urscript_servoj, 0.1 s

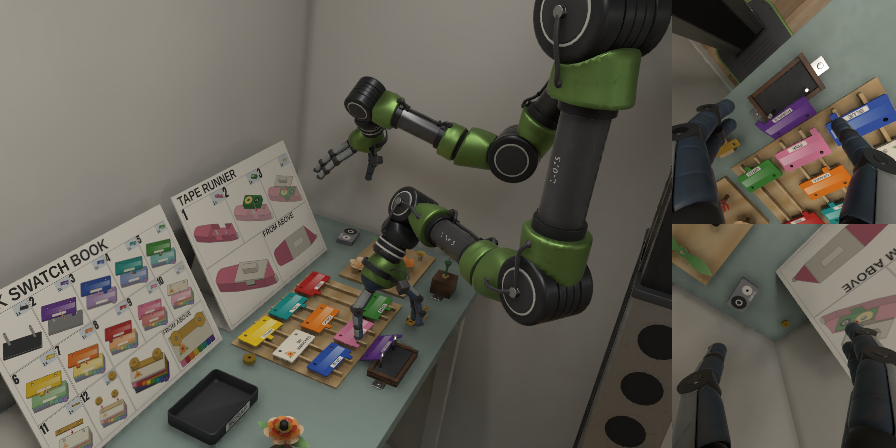R joints -2 15 88 -35 -103 -53, 617 -268 1032, 43 -4 -90, 53 82 22, 126, tips 0 -75 146, 12 74 147, -12 74 147. L joints -37 -10 99 -32 -92 -100, 332 83 908, -21 -1 -98, 67 73 -15, 107, tips 0 63 145, 12 -61 146, -12 -61 146. Torso joints 816. Base. Camera -7 1119 1675, 37 -81 -46, -88 -46 9
servoj([-0.0420, 0.2627, 1.5438, -0.6102, -1.7944, -0.9196]) # right
rq_move(0) # right
set_thumb([0.000, -0.075, 0.146]) # right
set_index([0.012, 0.074, 0.147]) # right
set_middle([-0.012, 0.074, 0.147]) # right
servoj([-0.6416, -0.1761, 1.7251, -0.5603, -1.6133, -1.7446]) # left
rq_move(39) # left
set_thumb([0.000, 0.063, 0.145]) # left
set_index([0.012, -0.061, 0.146]) # left
set_middle([-0.012, -0.061, 0.146]) # left
set_torso([0.816])
set_base([0.000, 0.000, 0.0000])

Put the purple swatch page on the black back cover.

servoj([-0.6061, -0.0484, 1.5730, -0.5457, -1.7876, -1.6111]) # left
rq_move(38) # left
set_base([0.000, 0.000, 0.0001])
